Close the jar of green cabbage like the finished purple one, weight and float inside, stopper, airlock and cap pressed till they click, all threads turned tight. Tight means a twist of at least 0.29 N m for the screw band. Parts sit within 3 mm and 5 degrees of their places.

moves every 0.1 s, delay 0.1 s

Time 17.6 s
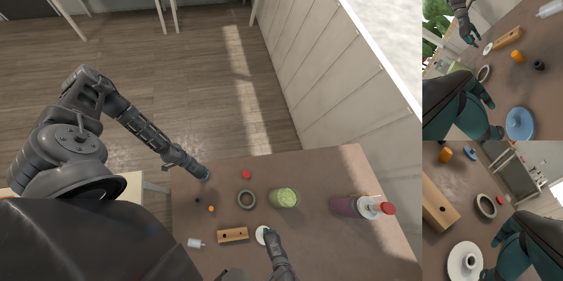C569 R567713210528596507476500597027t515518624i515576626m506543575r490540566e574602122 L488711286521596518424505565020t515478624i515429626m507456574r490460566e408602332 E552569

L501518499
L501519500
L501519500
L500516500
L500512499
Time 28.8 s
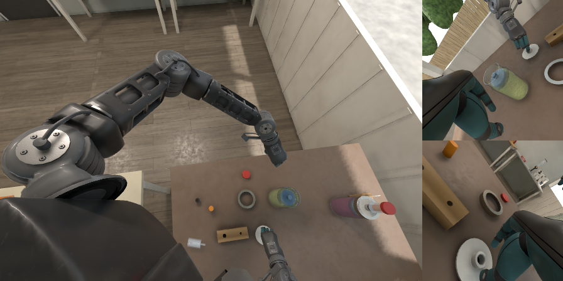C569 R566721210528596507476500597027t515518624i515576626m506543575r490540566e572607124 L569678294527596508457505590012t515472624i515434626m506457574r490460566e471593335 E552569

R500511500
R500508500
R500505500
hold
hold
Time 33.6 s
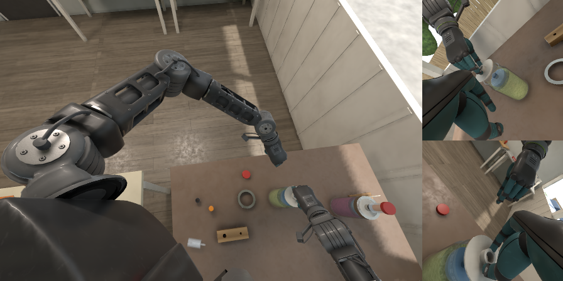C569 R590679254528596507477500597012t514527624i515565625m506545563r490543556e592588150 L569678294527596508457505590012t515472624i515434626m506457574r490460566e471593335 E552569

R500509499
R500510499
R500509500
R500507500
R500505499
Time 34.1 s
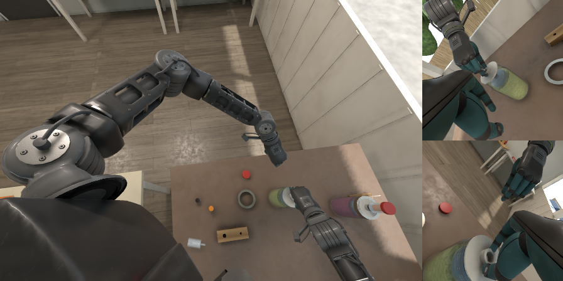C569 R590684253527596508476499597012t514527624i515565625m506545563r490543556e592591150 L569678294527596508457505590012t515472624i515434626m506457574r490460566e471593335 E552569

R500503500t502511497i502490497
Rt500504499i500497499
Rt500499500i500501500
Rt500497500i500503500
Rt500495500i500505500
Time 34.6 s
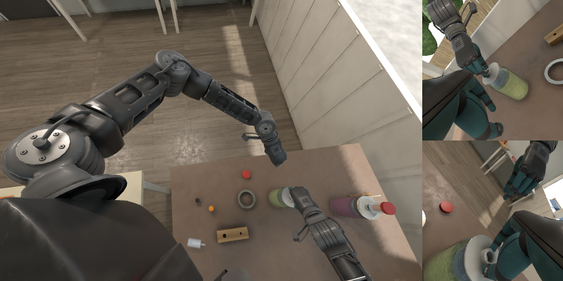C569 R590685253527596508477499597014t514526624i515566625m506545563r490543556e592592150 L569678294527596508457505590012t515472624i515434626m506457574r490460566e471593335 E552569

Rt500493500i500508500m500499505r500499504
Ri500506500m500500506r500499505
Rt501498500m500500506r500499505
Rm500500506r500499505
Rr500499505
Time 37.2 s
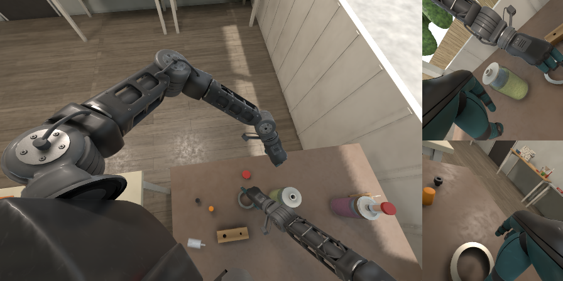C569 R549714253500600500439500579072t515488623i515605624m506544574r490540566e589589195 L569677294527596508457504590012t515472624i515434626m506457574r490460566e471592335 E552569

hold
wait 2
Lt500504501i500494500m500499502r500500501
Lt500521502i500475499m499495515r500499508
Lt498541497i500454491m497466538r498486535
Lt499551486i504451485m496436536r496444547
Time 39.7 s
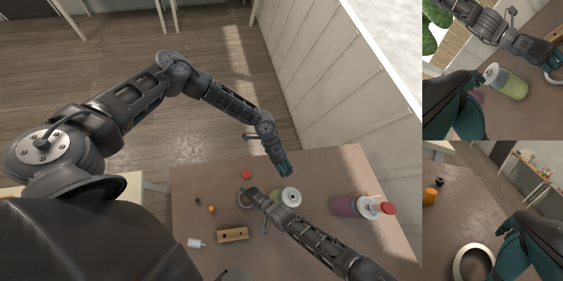C569 R548715253500600500439500579072t515488623i515605624m506544574r490540566e588590196 L569677294527596508457505590096t515536606i521370607m504370608r488369605e471592335 E552569

R499516498e494514503
R499518499e494514501
R500518499e493517502
R501515500e494513501
R500512500e495511501
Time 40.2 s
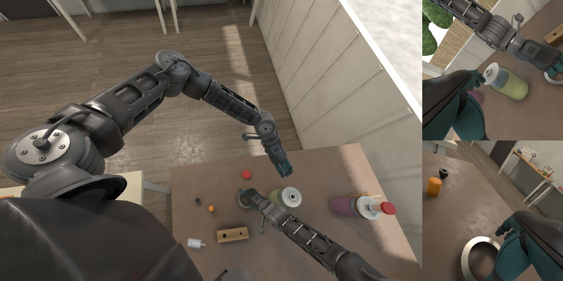C569 R548725252500600500439500579072t515488623i515605624m506544574r490540566e585598198 L569678294527596508457505590096t515536606i521370607m504370608r488369605e471592335 E552569

R500508500e497508499
R500505500e498505500
Re499502500
R500501500
hold
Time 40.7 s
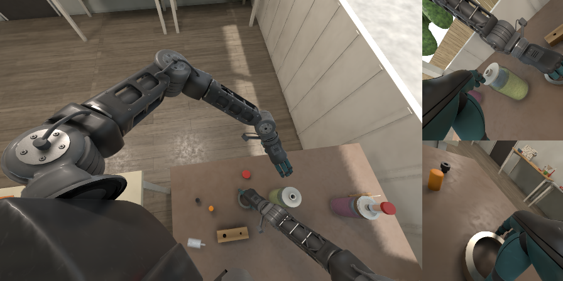C569 R548728252500600500439500579072t515488623i515605624m506544574r490540566e584600198 L569677294527596508457505590096t515536606i521370607m504370608r488369605e471593335 E552569

Rt500505502i500491502
Ri500489502
hold
Rt500506501i500494501
Rt500519504i500484503m500500498r500500498
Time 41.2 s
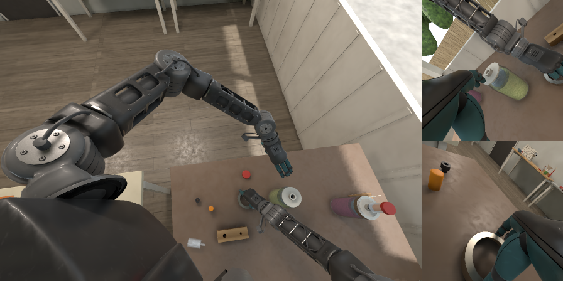C569 R548728252500600500439500579066t515490624i515598625m506544574r490540566e584600198 L569678294527596508457505590096t515536606i521370607m504370608r488369605e471593335 E552569

Rt500530504i501473502m500500497r500500497
Rt501532503i502469501m500500497r500500497
Rm500500497r500500497
Rm500500497r500500497
Rm500500497r500500497
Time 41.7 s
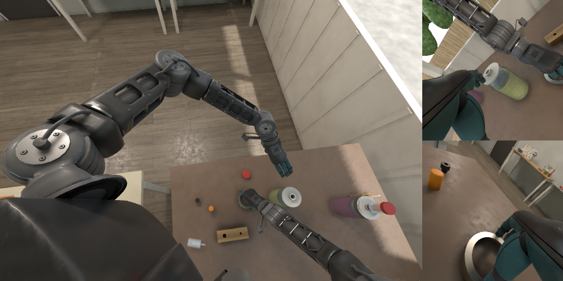C569 R548728252500600500439500579063t515493625i516597626m507544570r490540562e584600198 L569678294527596508457505590096t515536606i521370607m504370608r488369605e471593335 E552569

Rm500500497r500501497
R500500500
R500496500m500500497r500501498
R500491500500499500500e504494498
R502481497500497500500m500500497r500501498e509484496
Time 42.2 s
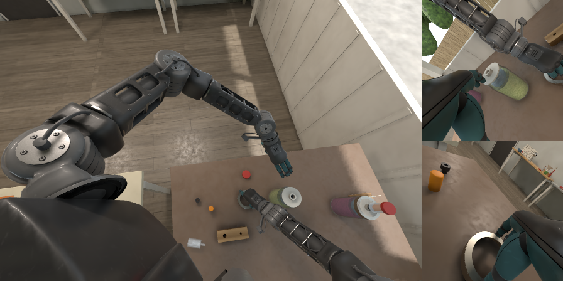C569 R548727252500600500439500579062t515493625i516597626m507544565r490542558e584600198 L569678294527596508457505590096t515536606i521370607m504370608r488369605e471593335 E552569

R504473495500494500500e512476494
R507471493500493500500e512476493
R507473492499492500500e511476492
R506474491499491500500e510478490
R507473491500490500500e509477490
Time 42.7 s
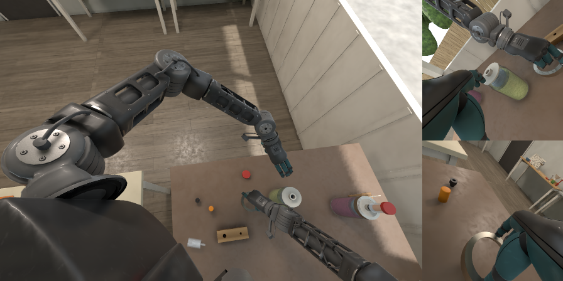C569 R551713249501600500430500571062t515493625i516597626m507544563r490542556e590589194 L569677294527596508457505590096t515536606i521370607m504370608r488369605e471593335 E552569

R510468489500488500500e509473489
R512463486499485501500e510468483
R514459484499483500500e509466481
R517455483499480500500e507465481
R521454486500477500500e505469479 L498500499t500495505i500510508m500508507r500509507
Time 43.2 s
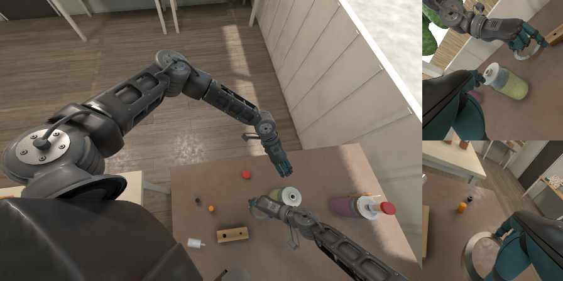C569 R558691241500600500412500547062t515493625i516597626m507544563r490542556e595569183 L569678294527596508457505590096t515536606i521370607m504370608r488369605e471593335 E552569

R528460495500476500500e504485480 L492500497501501498500t500488510i500514511m500512510r500512510
R535471507499477500500e502504488 L482501493503501495500i500513510m500512510r500512509
R543484520499477500500e499521503 L470503488504502492500t501492506i500507504m500506504r500505504
R543494525499478501500t502530503i500469500m500501500r500501500e497533514 L465505483505502491500m500501500r500504502
R533498521500485501500e496526516 L472507483504502492500t500494502i500509503m500505500e493483508
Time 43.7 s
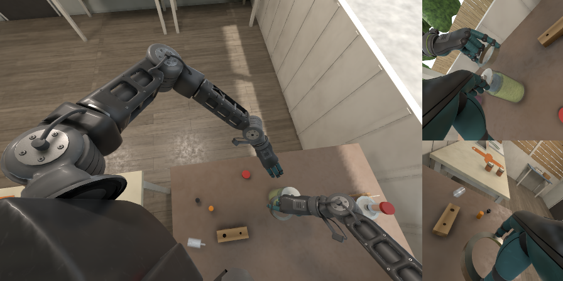C569 R577678246500600500400500506063t515493625i515597626m507544563r490543556e596574180 L559679290537592513459503591096t515523617i521386619m504383619r488383615e464589339 E552569

R522500515500490500500e496515516 L481509482503503493500t500504497i500499500m500502501e495498502
R518499512500492499500 L487508481503503493500t500502499e483519499
R516502511500493500500 L485512482503502493500t500493503i500501500e473536496
R513501510500494500500 L488517478504502492500t501476507i500514504m500506501
R512500509500494500500t499531503i503471501 L494525471505502489500t500501499i500498499m500500501
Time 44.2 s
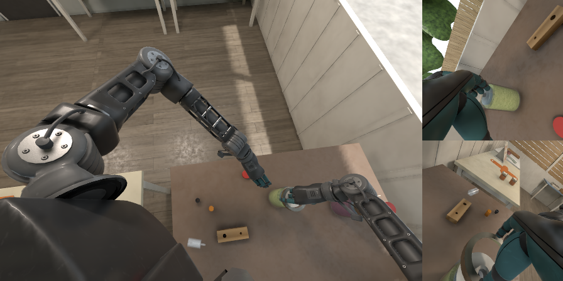C569 R587677253500600500400500491063t517492624i514596626m507545563r490543556e593579189 L551684279550585517464503593096t515513621i521392621m504386620r488384616e455599338 E552569

R511500507500495499500 L497531464505503487500t500503499i500496499m500500501
L500536460506504486500t499511496i500492497m500497499
L506537458507504484500t501505498m500499499
L516533459507504484500t500504499
L526525465506504484500
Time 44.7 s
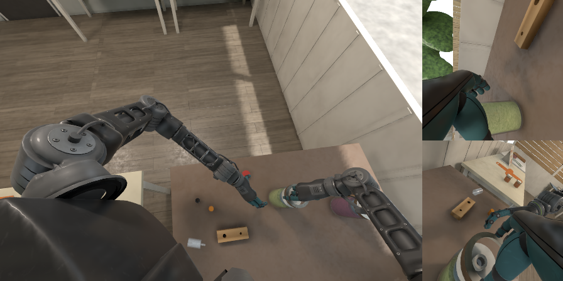C569 R590677254500600500401500486063t515493624i515596626m507545563r490543556e592580192 L552701260569570520470502595096t516520618i521386619m504385620r488384616e446625322 E552569

L536515475506504485500
L536508482505503488500
L529503489503502491500
L519501494502502494500
R500500501 L509500497
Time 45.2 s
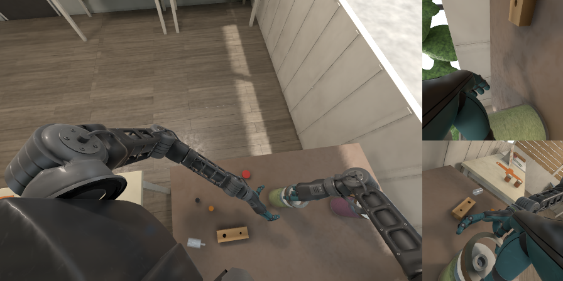C569 R590677254501600500401500486063t515493624i515596626m507545563r490543556e592580192 L569706250583551521476500597096t515521618i521385619m504385620r488384616e452639301 E552569

hold
hold
hold
L502502501
L505503502
L510505503
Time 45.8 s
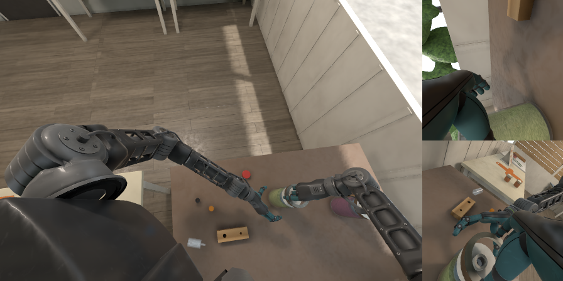C569 R590677254500600500401500486063t515493624i515596626m507545563r490543556e592580192 L571706250584550521476500597096t515521618i521385619m504385620r488384616e455639299 E552569

L513508504
L516511505
L518512505
L519512505
L518512505
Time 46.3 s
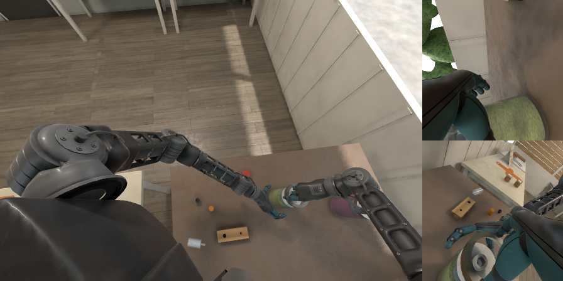C569 R590677254500600500401500486063t515493624i515596626m507545563r490543556e592580192 L579711252584550520476500597096t515521618i521385619m504385620r488384616e463638296 E552569

L516510504
L515508503
L512506503
L509504502
L506502502
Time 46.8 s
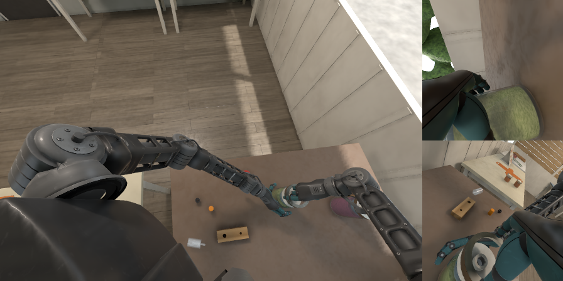C569 R590677254501600500401500486063t515493624i515596626m507545563r490543556e592580192 L588716254584550521476500597096t515521618i521385619m504385620r488384616e474636290 E552569

L504501501
hold
hold
Lt500494503i500504503m500504503r500503503
hold
Lt500494503i500505503m500504503r500504503
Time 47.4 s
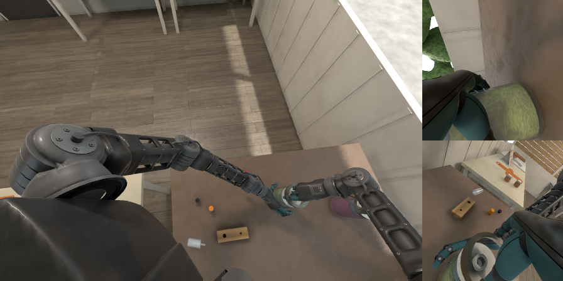C569 R590677254500600500401500486063t515493624i515596626m507545563r490543556e592580192 L589716254584550520476500597096t515520619i521386619m504386620r488385617e476636289 E552569

Lt500496502i500506503m500505503r500506503
Lt500497502i500506503m500505503r500506503
Li500505502m500506501r500506502
Lt500496502i500504502m500506501r500505501
Lt500499500i500499500m500505500r500505500
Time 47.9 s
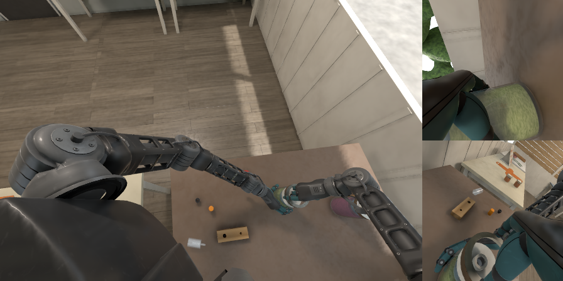C569 R590677254500600500401500486063t515493624i515596626m507545563r490543556e592580192 L589716254584550521476500597096t515514622i521395624m504394625r488393622e476636289 E552569

Lm500505500r500504500
Lm500505500r500504500
Lm500505500r500505500
Lt501490504i500503501m500501500r500503500
Lt501480506i500508503m500503501
Lt500471507i500513504m500507501r500503500
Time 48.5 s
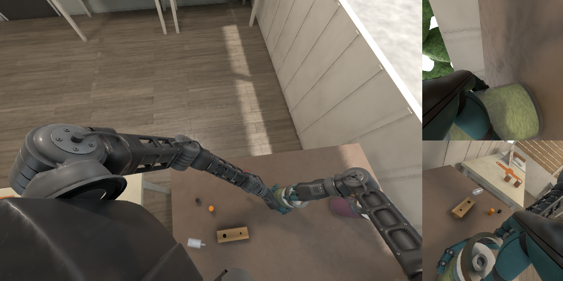C569 R590677254500600500401500486063t515493624i515596626m507545563r490543556e592580192 L589716254584550520476500597096t515515622i521394624m504400625r488401622e476636289 E552569

Lt500471505i500515504m500509500r500505501
Lm500510500
Lt500476504i499515504r500506501
Lt499477503
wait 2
R500502500
R500505499
R499508499
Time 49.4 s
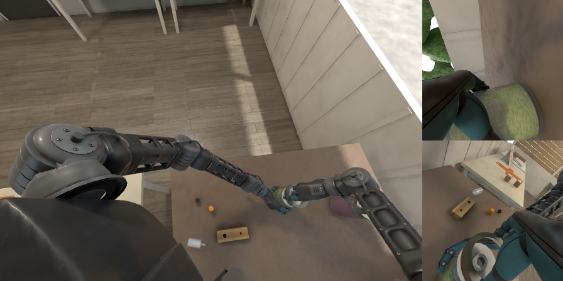C569 R590677254500600500401500487063t515493624i515596626m507545563r490543556e592580192 L588716254584550520477500597094t515508624i521397625m504402626r488403622e476636289 E552569

R499510499
R498512499 Lt498478503
R499512499
R500511500
R500510500
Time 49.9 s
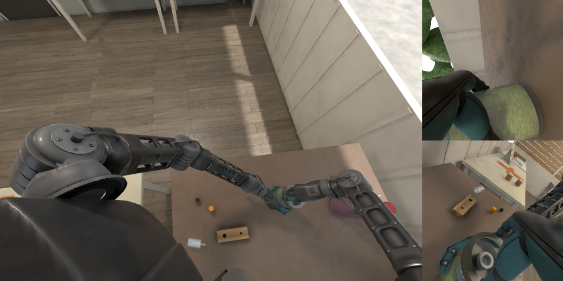C569 R590684254500600500401500487063t515493624i515596626m507545563r490543556e591584193 L589716254584550520477500597094t515508624i521397625m504402626r488403622e476636289 E552569

R500507500
R500505500
R500504501
R500503500
Lt497478503i500513503r501505500
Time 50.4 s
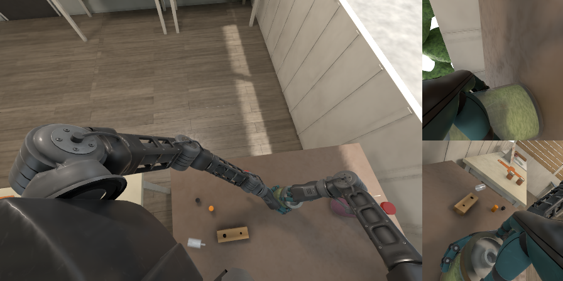C569 R589687254501600500401501486063t515493624i516596626m507545563r490543556e590586194 L589716254584550520477500597094t515509624i521397625m504402626r487403622e476636289 E552569

hold
hold
hold
R501501501500523501500
R501501501500546501500
R500501500500556501500
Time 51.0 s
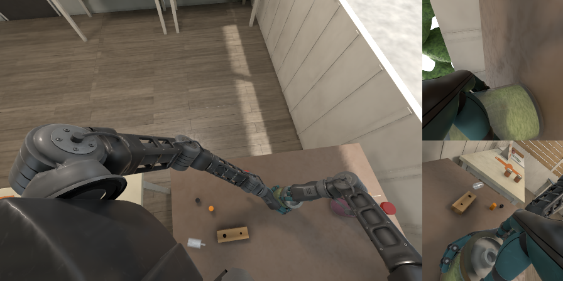C569 R590687254501600500400501509063t515493625i516596626m507545563r490543556e593585186 L589716254584550520477500597094t515509624i521397625m504403626r488404622e476636289 E552569

R500501500501557501500e511487455 Lt497478504r500503500
R500501500501557501500t502531503
R500501500501554501500
R500501500501537501500
R500501500501519501500 L501500501t497476504i499511503m501506500r501502501
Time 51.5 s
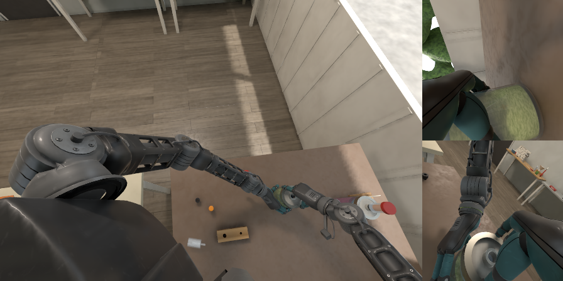C569 R590687254501600499453501588063t514493624i516596626m507545563r490543556e597575171 L588716254584550520477501597096t514512623i521397625m504403626r488404622e476636290 E552569

R499501500501510501500
R499501500501508500500t503531503 Lr501505501
R499501500500508500500
R499501500500508501500
R499501500501508501500
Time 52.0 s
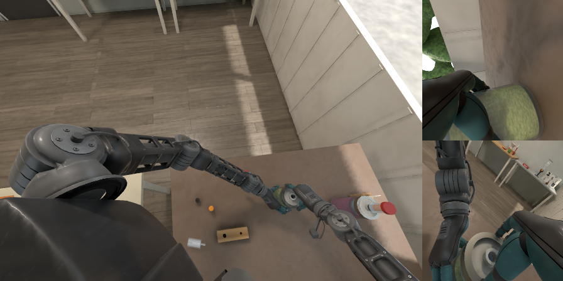C569 R590687254501600499469501595063t514493624i516596626m507545563r490543556e597572173 L589716254584550520477500597095t514509624i521397625m504402626r488403622e476636289 E552569

R498501500501508500500
R498501500500508500500
R498501500501508501500t504531503i500471500 Lt497479504i500512503m500508501r500504500
R498501500501507501500
R499501500501508501500
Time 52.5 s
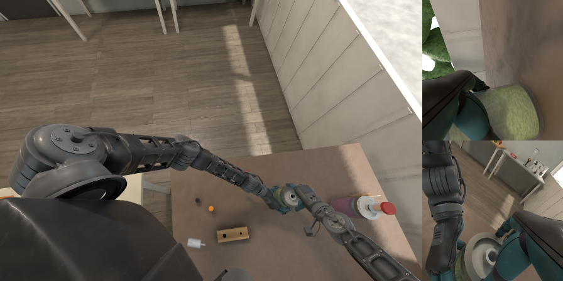C569 R590687254501600500483501599063t514493624i515596626m507545563r490543556e597568175 L589716254584550520477500597096t514511623i521397625m504403626r488403622e475636289 E552569

R499500501501508500500e500500499 Le501500498
R499500500501508500500
R499501500501521500500e501510487 Lt498477505i499511503m500507500
R498501501501540500500e501529471
R498501500500552500500t501532503e498547462
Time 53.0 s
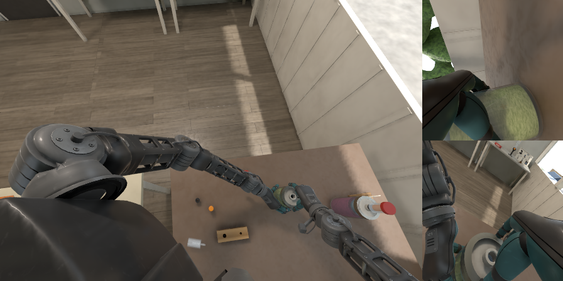C569 R590687254500600500504500600063t516492624i513596626m507545563r490543556e597568175 L589716254584550520477500597096t514513623i521397625m504402626r488403622e475636289 E552569

R499501499500556501500
R499501499501557500500
R499501499501557499500e492533519
R499501499501557499500
R499502500501557499500e488527533
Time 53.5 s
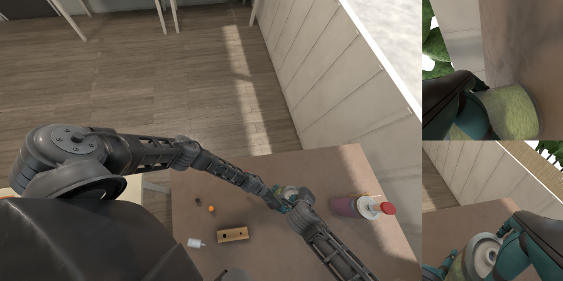C569 R590687254500600499591501540063t515493625i513597625m507545563r490543556e593592173 L589716254584550520477500597096t514513623i521397625m504402626r488403622e475636289 E552569

R498501500500542499500
R497501500500519499500
R498501500500505499500t501530503i503469501
hold
hold
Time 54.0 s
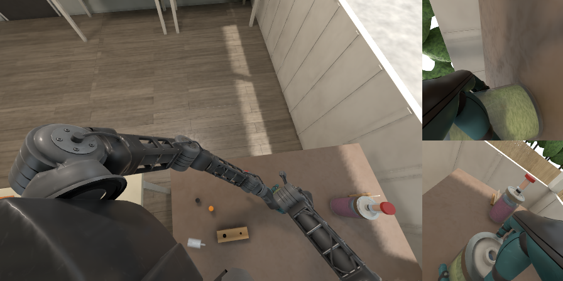C569 R590688254500600500600500493062t515494625i514597625m507545563r490543556e591597179 L589717254584550520476500597096t514513623i521397625m504402626r488403622e476636289 E552569

Re498508496
Re494519489
Re489528484
R499501501e486531483
Re485530485
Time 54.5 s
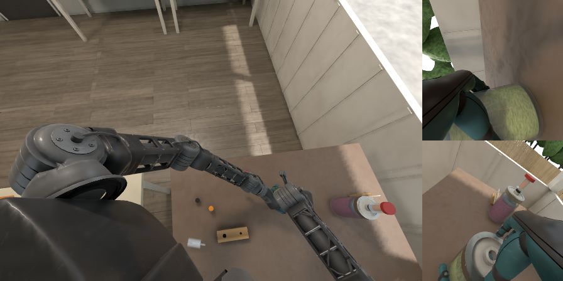C569 R590687254500600499600500493062t515494625i514598625m507545563r490543556e588603175 L589716254584550520476500597096t514513623i521397625m504402626r488403622e475636289 E552569

Re483529486
Re481529487
R500501501501500499500e479528489
Re478528490
Re476527491
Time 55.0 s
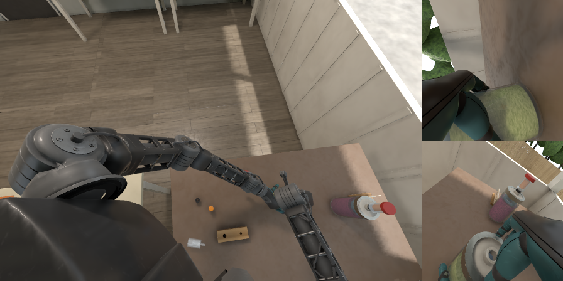C569 R590688254499600500600501493062t514494625i514598625m507545563r490543556e577621167 L589716254584550520476500597096t514513623i521397625m504402626r488403622e475636289 E552569

Re474526493
Re472525495
R500501500e470525496
Re468524498
Re467523500
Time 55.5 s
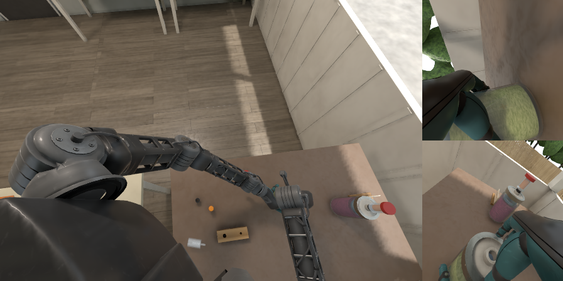C569 R590688254499600500600501493062t514494625i514597625m507545563r490543556e562634164 L589717254584550520476500597096t514513623i521397625m504402626r488403622e476636289 E552569

Re465522502
Re463520504
R501501500e462518506
Rt501523503i502475502e463515508
R502501499t500509502i500491502e475509506
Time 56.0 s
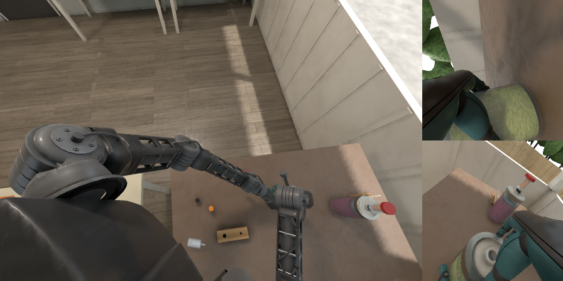C569 R590688254499600500600501493062t514494625i514597625m507545563r490543556e547643166 L589716254584550520476500597096t514513623i521397625m504402626r488403622e476636289 E552569

R503501499t500499500i500501500
R503500499t500498500i500503500 Li500511503r501505501
R502499499500498499500t500499500i500505499
R502496499500480499500t500499500i500507498m500499505r500498504
R501494500500458499500i501504499m500498507r500497506
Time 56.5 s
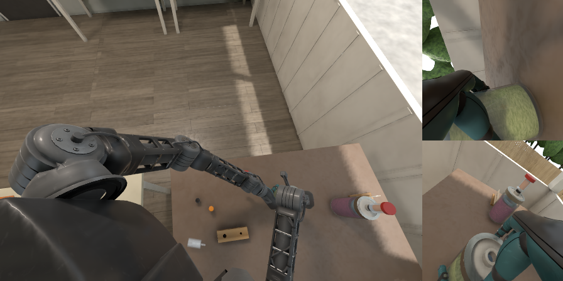C569 R590687254499600500600501498070t515489623i514602625m507545563r490543556e543644164 L589716254584550520476500597096t514512623i521397625m504402626r488403622e476636289 E552569

R501492499500446499500t500499500m500498507r500497507e536479451
R500491500500443500500m500500506r500499505e542471455
R499493500500444500500r500500504e543466464
R499497501501445500500m500501503
R499499500501449501500
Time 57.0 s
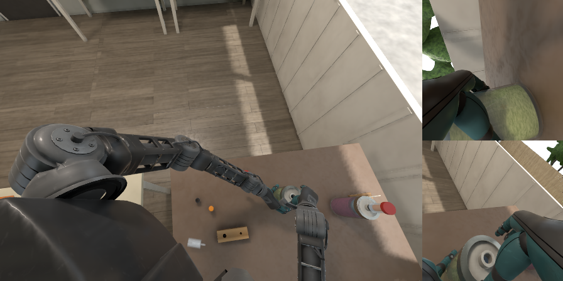C569 R590684254501600499565501576072t515488623i515605624m507543573r490540565e559633146 L589716254584550520476500597096t514512623i521397625m504402626r488403622e475636289 E552569

R501498500501454501500
R501498500501457500500
R501499500501458500500
R500500500500458501500
R500500501500455501500
